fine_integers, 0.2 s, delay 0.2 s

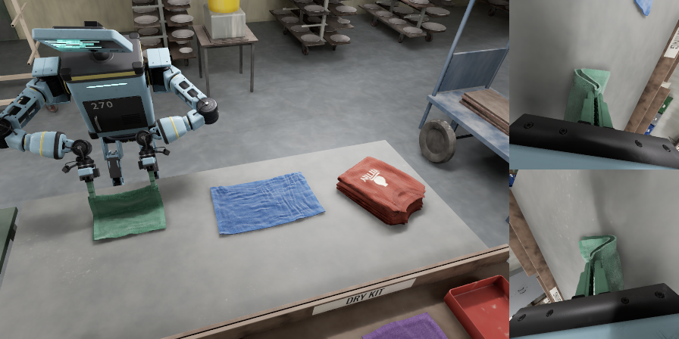R 519 -118 923, 62 4 -78, -78 -4 -62, 5. L 508 134 922, 62 3 -78, 78 3 62, 4. Base. Camera 1696 245 2004, -72 22 -66, 26 96 3
51927,-11801,92258,-18701,17792,-6142,481,50827,13401,92172,18021,18759,6557,371,0,0,0

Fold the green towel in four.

47998,-11843,88916,-18460,17561,-6392,641,47052,13429,88730,17757,18506,6842,0,-7,-15,0
